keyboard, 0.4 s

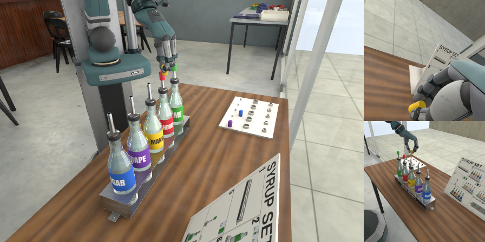R -48 188 572, 0 100 0, 54 0 -84, 8, tips 15 36 124, 24 58 125, 7 59 126. Base. Camera 506, 0 54 84, 100 1 0

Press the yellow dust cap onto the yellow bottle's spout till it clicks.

> a33 f7 s14 e4 x8
